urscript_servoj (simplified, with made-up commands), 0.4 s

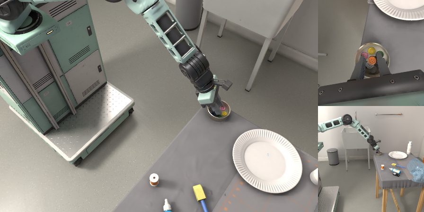R joints -29 70 -14 69 -132 -13 -39, 913 155 30, 50 20 -84, 37 -93 0, 28. Torso joints 667. Camera 1064 -404 809, -35 45 -82, 78 63 1
servoj([-0.5082, 1.2247, -0.2400, 1.2015, -2.2979, -0.2206, -0.6732])
rq_move(189)
set_torso([0.667])

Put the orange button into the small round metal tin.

servoj([-0.5401, 1.0915, -0.2823, 1.3104, -2.2967, -0.2606, -0.6704])
